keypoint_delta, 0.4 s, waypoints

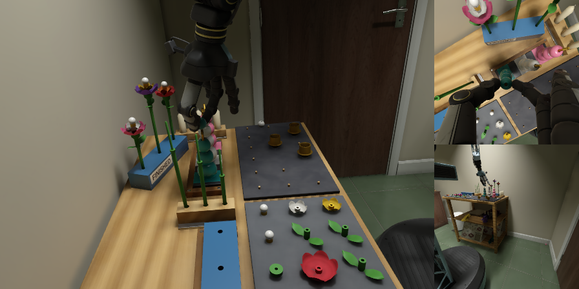R -62 274 670, -22 97 13, 53 0 85, 22, tips 0 -24 175, 30 103 173, 0 21 178, -30 100 175. Base. Camera 1252, -4 46 89, 100 10 0

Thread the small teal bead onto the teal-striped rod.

R500528499509500513493500487t500505498i500506497m500492497r500500500
